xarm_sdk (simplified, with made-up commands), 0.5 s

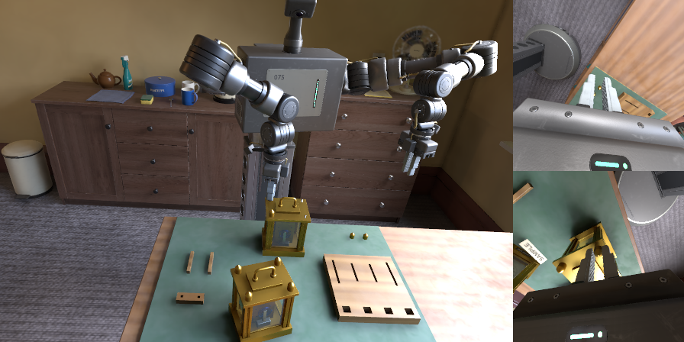R 382 -130 179, 0 0 -100, -90 44 0, 15. L 380 340 238, 0 0 -100, 99 17 0, 14. Base. Camera 1220 -406 765, -84 22 -50, 22 97 7
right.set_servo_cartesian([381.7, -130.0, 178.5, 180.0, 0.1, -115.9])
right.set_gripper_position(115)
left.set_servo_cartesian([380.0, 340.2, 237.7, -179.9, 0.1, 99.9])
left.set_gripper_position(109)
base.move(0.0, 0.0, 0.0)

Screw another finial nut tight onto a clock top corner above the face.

right.set_servo_cartesian([381.8, -130.7, 179.2, 180.0, 0.1, -48.5])
right.set_gripper_position(231)
left.set_servo_cartesian([380.0, 340.3, 237.8, -179.9, 0.1, 99.9])
